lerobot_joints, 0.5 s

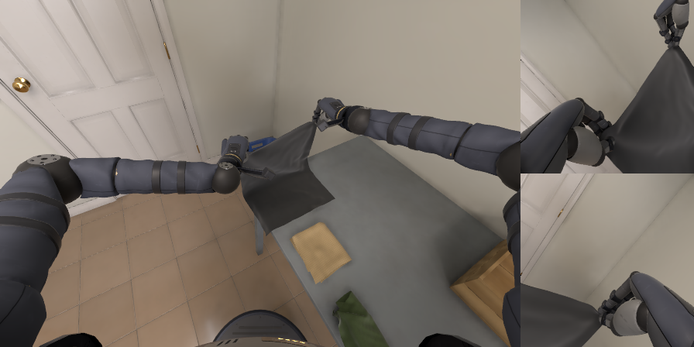R joints 87 41 -107 76 21 -18 79, 758 -204 267, 47 15 -87, 84 25 49, 0, tips 13 41 125, 20 50 125, 4 50 126, -13 47 122, -28 49 109. L joints 74 30 -101 107 -1 -73 98, 612 54 233, 53 -4 -85, -85 6 -53, 0, tips 16 -44 122, 22 -56 125, 4 -55 124, -13 -51 122, -28 -53 109. Torso joints 805. Base. Head 0 50. Camera 128 0 712, 64 0 -77, 0 -100 0
{"right_j1.pos": 86.9, "right_j2.pos": 40.6, "right_j3.pos": -107.1, "right_j4.pos": 75.8, "right_j5.pos": 20.9, "right_j6.pos": -17.5, "right_j7.pos": 78.7, "right_grip.pos": 0, "right_thumb_x.pos": 13.0, "right_thumb_y.pos": 40.6, "right_thumb_z.pos": 124.7, "right_index_x.pos": 20.3, "right_index_y.pos": 49.7, "right_index_z.pos": 125.4, "right_middle_x.pos": 4.2, "right_middle_y.pos": 49.9, "right_middle_z.pos": 126.3, "right_ring_x.pos": -12.8, "right_ring_y.pos": 46.9, "right_ring_z.pos": 121.9, "right_little_x.pos": -27.6, "right_little_y.pos": 48.9, "right_little_z.pos": 109.4, "left_j1.pos": 74.3, "left_j2.pos": 30.4, "left_j3.pos": -100.8, "left_j4.pos": 107.2, "left_j5.pos": -0.6, "left_j6.pos": -72.7, "left_j7.pos": 98.2, "left_grip.pos": 0, "left_thumb_x.pos": 15.5, "left_thumb_y.pos": -44.4, "left_thumb_z.pos": 121.6, "left_index_x.pos": 21.5, "left_index_y.pos": -55.8, "left_index_z.pos": 125.2, "left_middle_x.pos": 3.7, "left_middle_y.pos": -54.9, "left_middle_z.pos": 124.0, "left_ring_x.pos": -12.8, "left_ring_y.pos": -51.3, "left_ring_z.pos": 121.7, "left_little_x.pos": -28.0, "left_little_y.pos": -53.3, "left_little_z.pos": 109.4, "t1.pos": 805.5, "forward.pos": 0.0, "left.pos": 0.0, "turn_left.pos": 0.0, "pan.pos": 0.1, "tilt.pos": 50.0}

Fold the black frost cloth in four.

{"right_j1.pos": 85.6, "right_j2.pos": 39.9, "right_j3.pos": -105.8, "right_j4.pos": 74.8, "right_j5.pos": 19.4, "right_j6.pos": -17.7, "right_j7.pos": 79.0, "right_grip.pos": 0, "right_thumb_x.pos": 17.0, "right_thumb_y.pos": 59.3, "right_thumb_z.pos": 117.5, "right_index_x.pos": 19.6, "right_index_y.pos": 39.0, "right_index_z.pos": 121.0, "right_middle_x.pos": 4.7, "right_middle_y.pos": 43.8, "right_middle_z.pos": 123.0, "right_ring_x.pos": -12.8, "right_ring_y.pos": 46.9, "right_ring_z.pos": 121.9, "right_little_x.pos": -27.5, "right_little_y.pos": 49.6, "right_little_z.pos": 109.3, "left_j1.pos": 73.9, "left_j2.pos": 30.4, "left_j3.pos": -100.9, "left_j4.pos": 106.2, "left_j5.pos": -1.2, "left_j6.pos": -71.8, "left_j7.pos": 98.4, "left_grip.pos": 0, "left_thumb_x.pos": 17.1, "left_thumb_y.pos": -53.4, "left_thumb_z.pos": 117.8, "left_index_x.pos": 20.3, "left_index_y.pos": -48.3, "left_index_z.pos": 122.1, "left_middle_x.pos": 3.9, "left_middle_y.pos": -52.7, "left_middle_z.pos": 123.0, "left_ring_x.pos": -12.8, "left_ring_y.pos": -51.2, "left_ring_z.pos": 121.7, "left_little_x.pos": -27.9, "left_little_y.pos": -53.2, "left_little_z.pos": 109.4, "t1.pos": 805.5, "forward.pos": 0.1, "left.pos": 0.0, "turn_left.pos": 0.0, "pan.pos": 0.1, "tilt.pos": 50.0}
